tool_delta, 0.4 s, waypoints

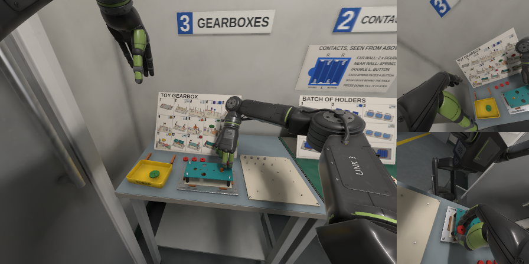R 121 384 429, 3 100 -2, -42 0 -91, 17, tips 14 31 124, 24 62 125, 6 63 125, -10 43 56, -22 42 51. L -139 55 397, 1 100 -1, 9 -1 -100, 96, tips 15 12 123, 21 -106 124, 4 -106 125, -13 -107 121, -28 -104 102. Base. Camera 445, 0 50 87, 100 0 0

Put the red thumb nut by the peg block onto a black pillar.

R500503503499500598486t502518495i499492497m500491497r500500500l501499501 L500500500t500499500i500500500m500500500r500501500l500501500 B500500500
